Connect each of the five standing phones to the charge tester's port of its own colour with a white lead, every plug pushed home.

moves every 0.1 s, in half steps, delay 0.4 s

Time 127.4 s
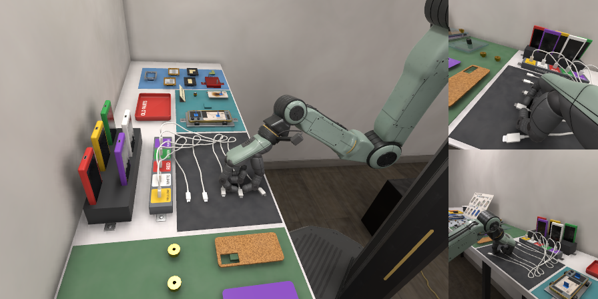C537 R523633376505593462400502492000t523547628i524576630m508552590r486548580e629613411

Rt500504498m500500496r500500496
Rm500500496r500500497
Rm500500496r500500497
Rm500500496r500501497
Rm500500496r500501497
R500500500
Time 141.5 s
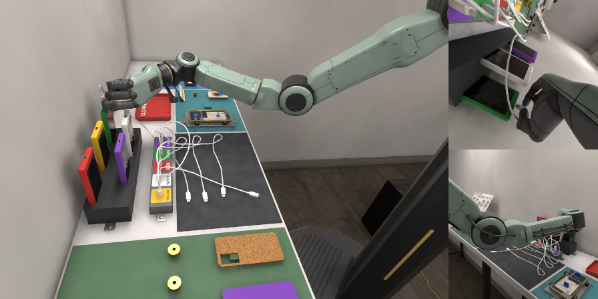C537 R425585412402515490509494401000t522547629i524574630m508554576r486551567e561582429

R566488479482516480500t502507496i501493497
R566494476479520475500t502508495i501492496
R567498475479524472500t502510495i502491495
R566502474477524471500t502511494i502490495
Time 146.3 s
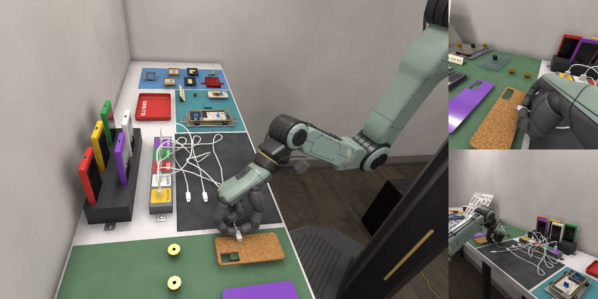C537 R519629340511588454401504485000t523548629i524574631m508554576r486551567e616611405

Rt500499500i501500500
Ri500501500
Rt500499500i500502500
Rt500498500
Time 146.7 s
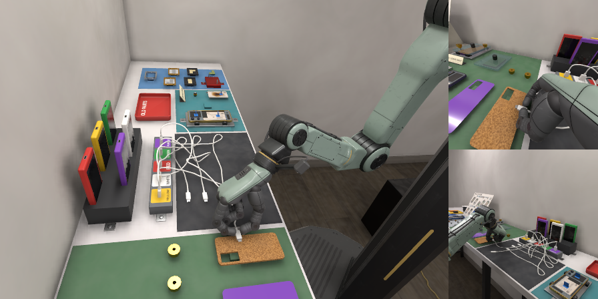C537 R519629340511588454401504485000t523547629i524574631m508554576r486551567e616611405

Rt500496500i500504500
Rt500496500i499504500
Rt500495500m500499503r500499503
Rt500494500i499500500m500499507r500499506
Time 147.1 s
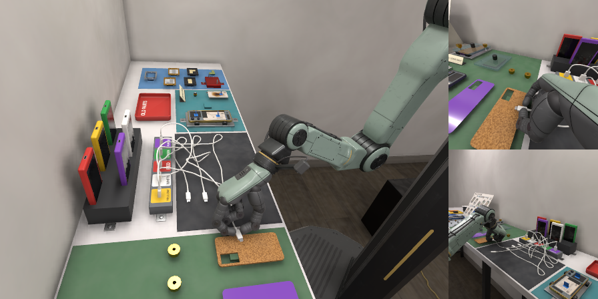C537 R519629340511588454401504485000t523547629i524575631m508554576r486551567e616611405

Ri500498500m500500507r500499507
Ri500497500m500500507r500499507
Rm500499506r500498505
Ri500499500
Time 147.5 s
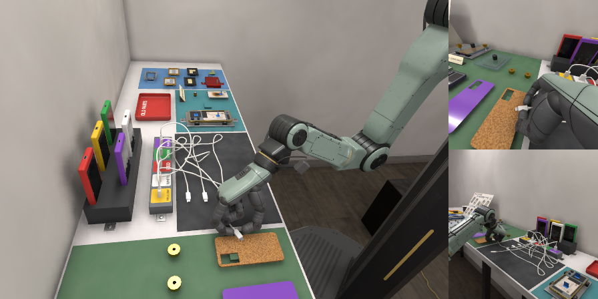C537 R519629340511588454401504485005t523542629i523579631m508553578r486551569e616611405

hold
hold
R497500503501500506500
R496498505502500510500
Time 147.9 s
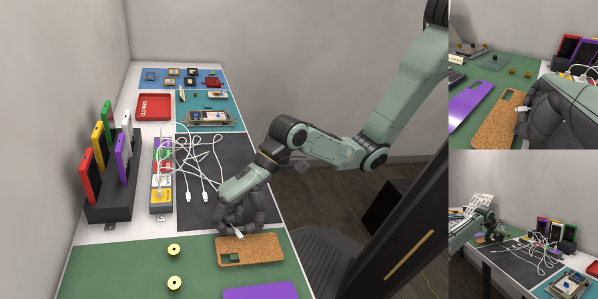C537 R519629340511588454401504485008t523537629i523577631m508552587r487549577e616611405

R496500507503500513500i500499500r500500501
R498504509503500513500m500500501
R498508506r500500502
R500510503
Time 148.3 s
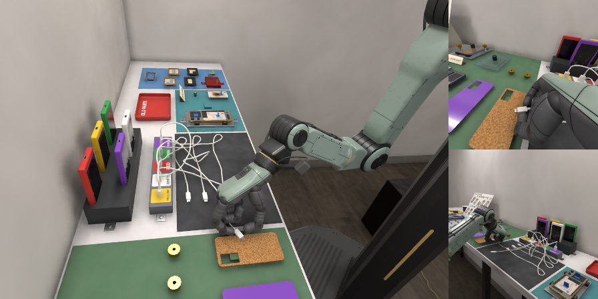C537 R518629341507589455401501485008t523537629i523577631m508552588r486548577e617612406

R500508500
R500504500
hold
Rm500501501
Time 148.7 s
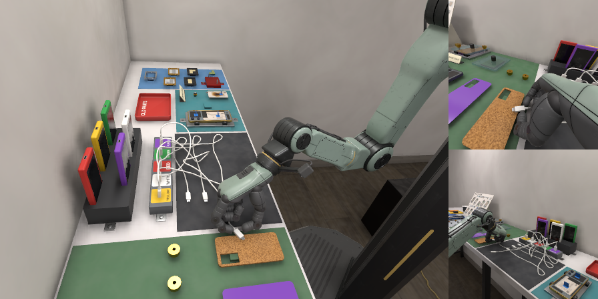C537 R518631342502590456401495485007t523537629i523576631m508552589r486548579e620612407

hold
Rt500499500
hold
hold
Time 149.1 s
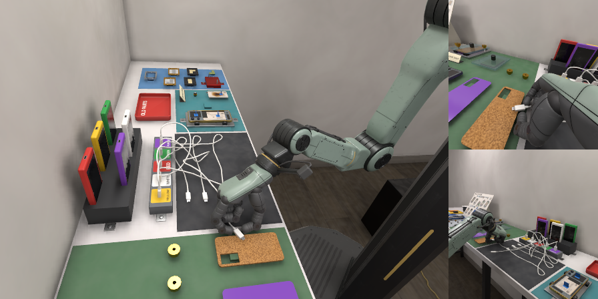C537 R517631342502590456401495485007t523538629i523576631m508553589r486548579e620612407

R502502501
R504502501
R506500502
R506500502
R506500502
hold
R503498500
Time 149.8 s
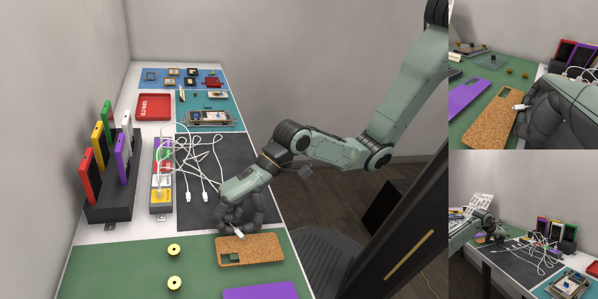C537 R518631342503590456401495485008t523537629i523576631m508553589r486548579e621612407

hold
hold
hold
R497500500t500503500i501496500
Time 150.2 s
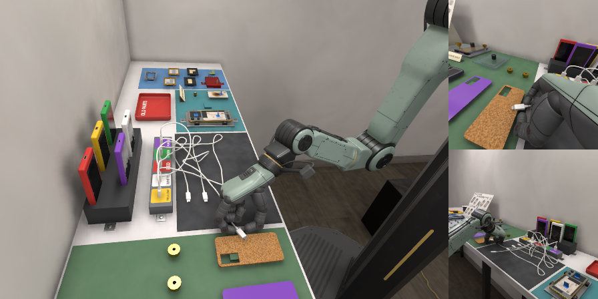C537 R519631343502590456401495485008t523537629i523576631m508553589r486548579e622612407

R496500499t500505500i501495500
R496500499i501495500
R496500499i500495500
R496500499t499502500i500495500
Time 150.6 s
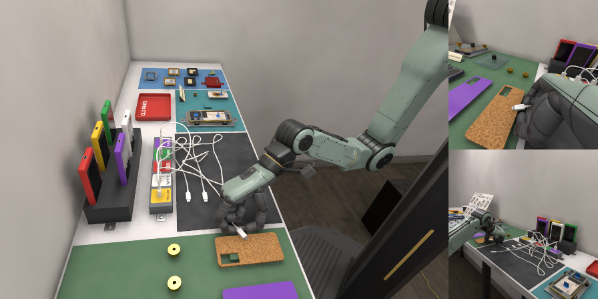C537 R519631343502590456401495485008t523537629i524575631m508553589r486548579e622612407

Rt499497500i500495500
R498500499t500501499i500498499
Rt501504498i501496497m500500497r500501497
Rm500499496r500500496
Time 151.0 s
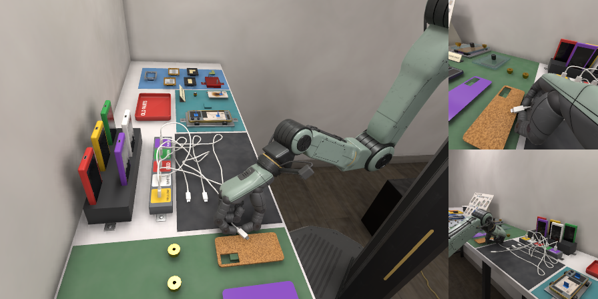C537 R518631342503590456401495485001t522541629i524569631m508553589r486548579e621612407

hold
Rm500500496r500500497
Rt500503499m500500496r500500497
Ri500497499m500500496r500500497
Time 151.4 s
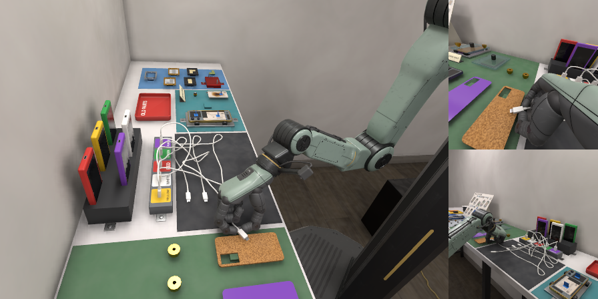C537 R518631342502590456401495485000t522542628i525567630m508553587r486549577e621612407

Rm500500496r500501497
Rt501504499m500500496r500501497
Ri501496499r500501497
Rm500501497r500501497
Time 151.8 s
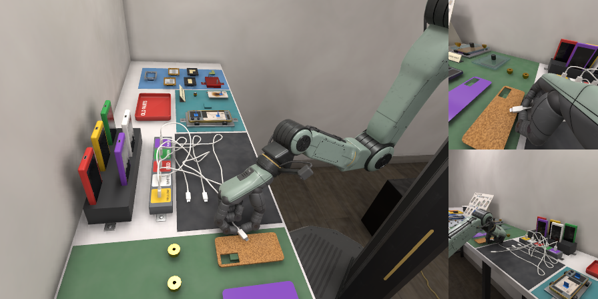C537 R518631342502590456401495485000t522542628i525566630m508552582r487548573e621612407

R497496500t501504498
R494494501t501505498i501495498r500502498
R483494499m500501499
R468498497
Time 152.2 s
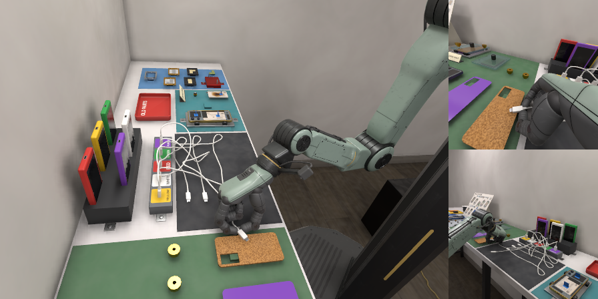C537 R518631342502590456401495485000t522542628i525566631m508553578r486550569e621612407

R457500496
R454500496t501501500i500499499m500500501r500499501
R461502497m500499503r500499503
R473502498r500499503
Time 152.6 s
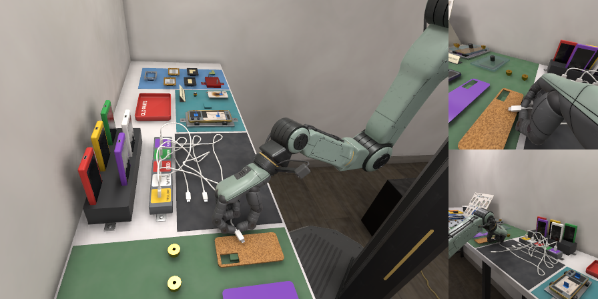C537 R514630342503590456401495485000t522545627i526563630m508554576r486552567e617612406

R484502500m500499503
R493504499r500499501
R497502500r500499501
hold
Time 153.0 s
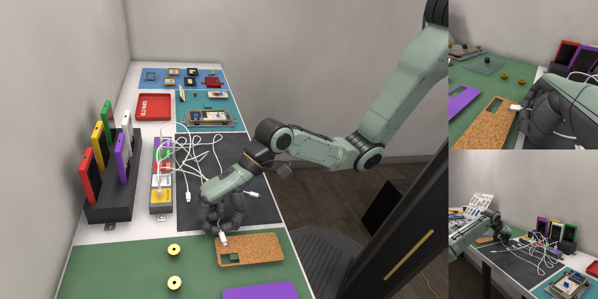C537 R506631341503590456401496485000t522546627i525563630m508553579r486551570e610610403

hold
R500500500
hold
hold
